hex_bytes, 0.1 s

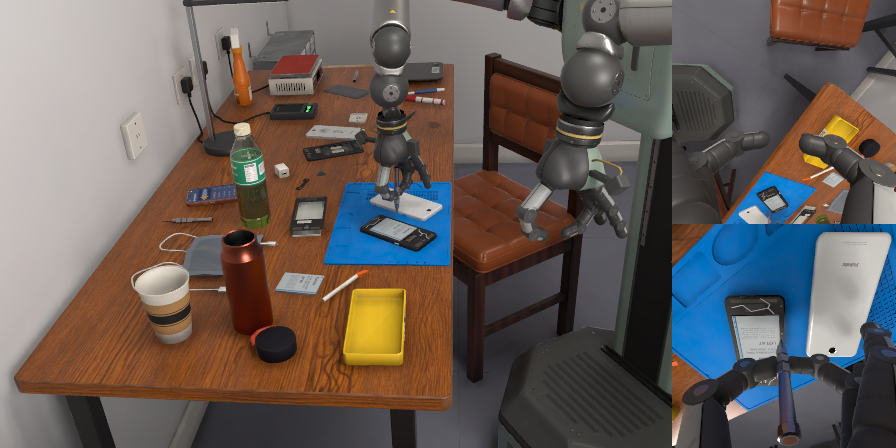R 71 702 1331, 3 100 -2, 61 0 79, 5, tips 0 -13 129, 23 81 144, 0 10 131, -23 81 144. L 266 552 885, -17 98 -8, -91 -18 -37, 26, tips 0 23 129, 23 -102 129, 0 -21 131, -23 -102 129. Base. Camera 770, -4 49 87, 100 8 0

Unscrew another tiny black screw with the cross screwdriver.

7F47FB7FC81E7FAAD5FFF800800800800800800800800800800800800800800800800800800CA1800800800800800800800800800800800800800800800
